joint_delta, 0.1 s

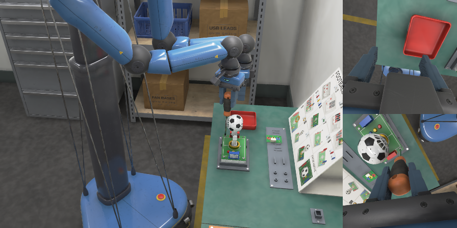R joints -51 32 68 0 -100 -52, 421 207 204, 0 0 -100, -97 -23 0, 33. L joints 36 -5 103 0 -98 0, 341 408 114, 0 0 -100, 59 -81 0, 82. Torso joints 832. Base. Camera 1123 -776 1045, -57 56 -60, 72 70 -3

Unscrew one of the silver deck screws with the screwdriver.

R500500492500509205467 L500502498500499500500 B500500500
